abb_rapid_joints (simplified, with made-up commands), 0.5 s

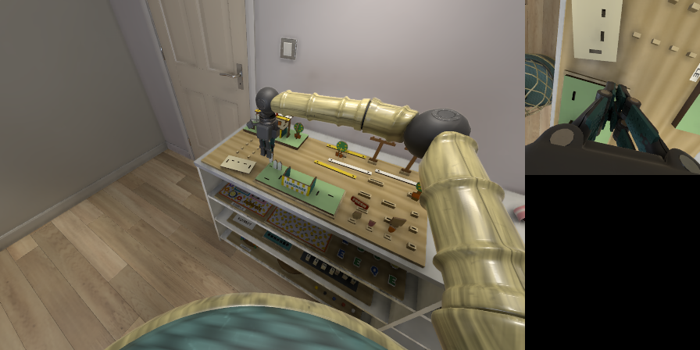R joints 97 15 81 81 98 84 -2, 815 97 101, 0 0 -100, 92 -40 0, 5. Torso joints 578. Base. Head 9 44. Camera 132 12 630, 71 11 -69, 15 -99 0
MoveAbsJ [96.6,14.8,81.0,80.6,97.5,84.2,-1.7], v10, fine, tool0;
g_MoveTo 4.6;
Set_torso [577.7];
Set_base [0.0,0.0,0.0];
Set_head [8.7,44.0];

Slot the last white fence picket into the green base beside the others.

MoveAbsJ [95.4,15.0,81.4,80.6,96.2,83.9,-1.4], v30, fine, tool0;
g_MoveTo 0.0;
